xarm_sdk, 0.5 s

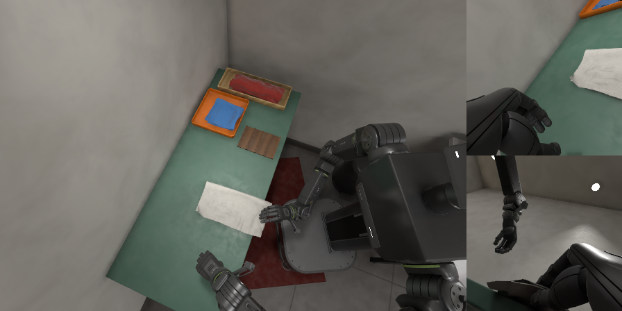R 399 -27 818, 98 17 -12, 13 -3 99, 0, tips 12 30 106, 16 42 105, 1 41 107, -11 38 102, -23 40 92. L 592 107 947, 1 0 -100, -72 69 0, 22, tips 13 -22 104, 18 -56 105, 3 -57 105, -10 -57 103, -23 -58 92. Base. Camera 521 89 1783, -2 -39 -92, -100 6 -1
right.set_servo_cartesian([399.2, -27.3, 817.5, 96.9, -2.7, 99.7])
right.set_gripper_position(0)
right.move_thumb(11.7, 29.5, 106.0)
right.move_index(16.4, 42.1, 105.3)
right.move_middle(1.3, 41.4, 106.6)
right.move_ring(-10.9, 38.2, 102.3)
right.move_little(-22.8, 40.2, 92.0)
left.set_servo_cartesian([592.1, 106.6, 946.7, -179.9, 0.4, -133.8])
left.set_gripper_position(231)
left.move_thumb(12.7, -22.0, 104.4)
left.move_index(17.5, -56.4, 105.0)
left.move_middle(3.4, -56.7, 105.2)
left.move_ring(-10.3, -57.2, 102.6)
left.move_little(-23.4, -58.4, 92.0)
base.move(0.0, 0.0, 0.0)

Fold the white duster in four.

right.set_servo_cartesian([415.2, -34.1, 860.8, 115.1, -13.5, 96.9])
right.move_thumb(15.2, 57.7, 94.7)
right.move_index(15.9, 28.3, 99.5)
right.move_middle(3.8, 32.5, 101.8)
right.move_ring(-10.8, 38.4, 102.2)
right.move_little(-22.8, 40.4, 92.0)
left.set_servo_cartesian([591.6, 106.4, 946.7, -179.9, 0.4, -133.8])
left.set_gripper_position(230)
left.move_thumb(12.7, -21.7, 104.5)
left.move_index(17.2, -57.0, 105.1)
left.move_middle(3.4, -56.5, 105.3)
left.move_ring(-10.2, -57.3, 102.6)
left.move_little(-24.2, -58.4, 92.7)
base.move(0.3, 0.0, 0.0)
